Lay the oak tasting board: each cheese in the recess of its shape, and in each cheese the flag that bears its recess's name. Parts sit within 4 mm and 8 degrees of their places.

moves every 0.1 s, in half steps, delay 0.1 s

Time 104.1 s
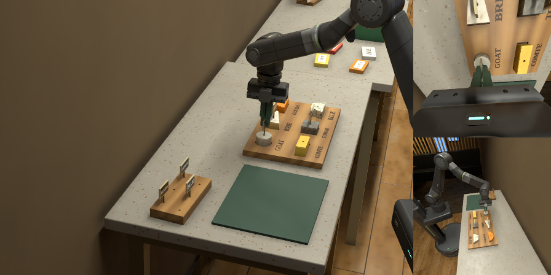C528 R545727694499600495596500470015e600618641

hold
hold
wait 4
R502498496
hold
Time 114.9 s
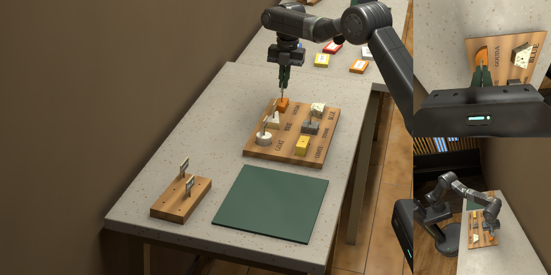C528 R564724753498600495595500470003e604642675

R501508498
R503510499
R503510499
R503508497
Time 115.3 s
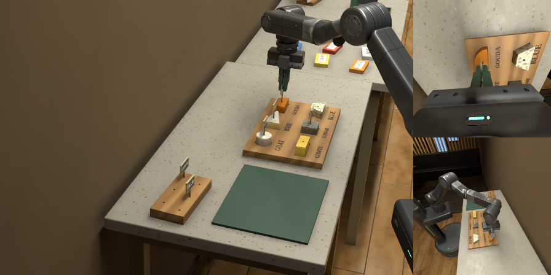C528 R564726754498600495595500470003e604643676

R502508496
R501506498
hold
R503500499
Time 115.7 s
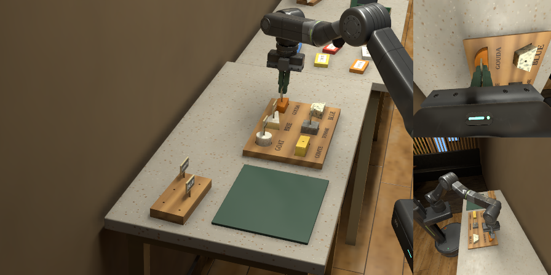C528 R564728753498600495595500470003e603643676

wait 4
R502498496
hold
R502498496
hold
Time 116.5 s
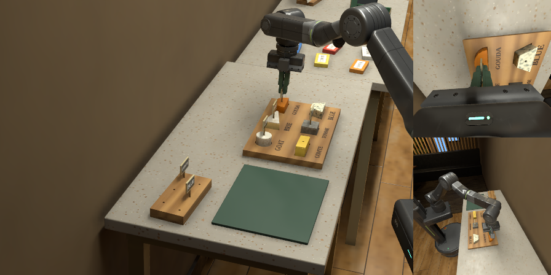C528 R564728753498600495595500470003e603643676

hold
R502498496500498500521
hold
R502498496500500500500
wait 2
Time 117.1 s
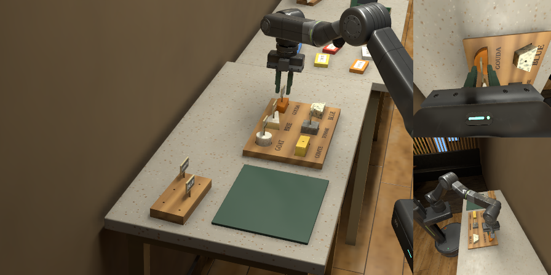C528 R564728753498600495596500471024e603643676

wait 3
R503486499
R501470498
R499446493
R493432482
